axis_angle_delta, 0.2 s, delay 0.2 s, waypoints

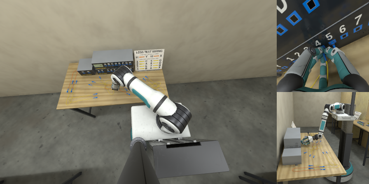R 683 372 51, 95 -2 -33, -33 -9 -94, 15, tips 0 -10 148, 10 3 146, 10 16 145, -9 15 145, -8 2 145. Base. Camera 1 185 950, 41 -3 -91, -8 -100 0

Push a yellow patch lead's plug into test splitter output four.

position: 0.3 0.0 0.2; rotation: 0.28 -0.96 0.01 0.3; gripper: 0.0; thumb: 0.0 0.7 -0.5; index: -0.9 -0.4 -0.3; middle: -0.3 -0.6 0.1; ring: 0.4 -0.7 0.1; little: 0.9 -0.2 -0.4
base: 0.0 0.0 0.0
